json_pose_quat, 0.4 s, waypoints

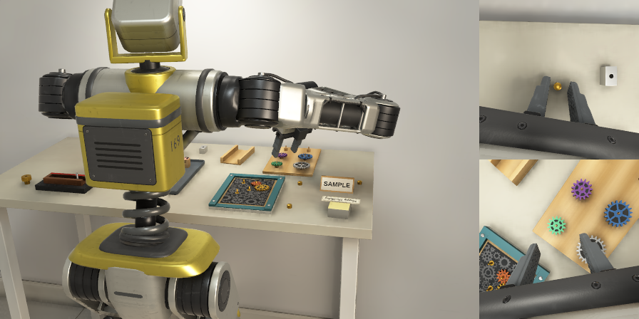R 509 -187 874, 29 32 -90, 74 -68 -1, 59. L 631 205 840, 41 -9 -91, -21 -98 0, 27. Base. Camera -914 -451 1387, 90 26 -35, 26 -96 -3
{"right": {"position": [0.509, -0.187, 0.874], "rotation": [0.093, -0.893, -0.391, -0.201], "gripper": 0.059}, "left": {"position": [0.631, 0.205, 0.840], "rotation": [0.023, 0.971, -0.103, 0.214], "gripper": 0.027}, "base": [0.000, 0.000, 0.000]}

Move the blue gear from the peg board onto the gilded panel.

{"right": {"position": [0.612, -0.233, 0.863], "rotation": [0.064, -0.930, -0.308, -0.188]}}
